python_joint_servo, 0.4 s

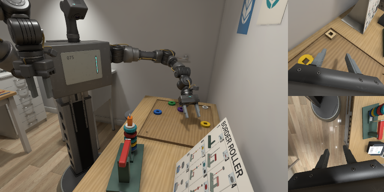R joints 150 40 -118 135 -67 40 -130, 360 -260 1153, 0 0 -100, 74 67 0, 45. L joints 78 68 -93 100 -29 -5 -95, 616 382 921, 62 -39 -68, -53 -85 0, 61. Torso joints 725. Camera 992 -359 1377, -66 63 -40, 69 73 1
right.servo_j([2.612, 0.693, -2.058, 2.364, -1.169, 0.702, -2.262])
right.gripper.move(0.045)
left.servo_j([1.362, 1.180, -1.629, 1.752, -0.513, -0.081, -1.657])
left.gripper.move(0.061)
torso.move(0.725)

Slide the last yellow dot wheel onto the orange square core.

right.servo_j([2.604, 0.694, -2.059, 2.371, -1.165, 0.690, -2.256])
left.servo_j([1.304, 1.164, -1.656, 1.472, -0.422, 0.079, -1.749])
left.gripper.move(0.064)
torso.move(0.729)
